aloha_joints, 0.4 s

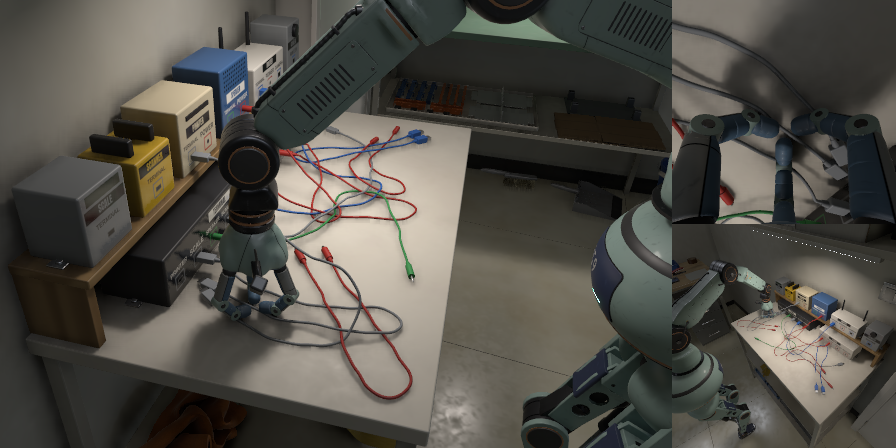R joints -19 59 71 -2 45 25, 576 210 0, 0 0 -100, 100 -7 0, 15, tips 0 -14 131, 14 8 133, -14 8 133. Torso joints 307. Base. Camera 324 812 565, 19 -82 -54, -97 -25 4
[-0.337, 1.024, 1.235, -0.039, 0.790, 0.436, 0.11, 0.000, -0.014, 0.131, 0.014, 0.008, 0.133, -0.014, 0.008, 0.133, 0.307, 0.000, 0.000, 0.000]

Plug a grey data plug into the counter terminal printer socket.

[-0.338, 1.030, 1.234, -0.041, 0.788, 0.439, 0.03, 0.000, -0.011, 0.133, 0.008, 0.005, 0.133, -0.008, 0.005, 0.133, 0.307, 0.000, 0.000, 0.000]
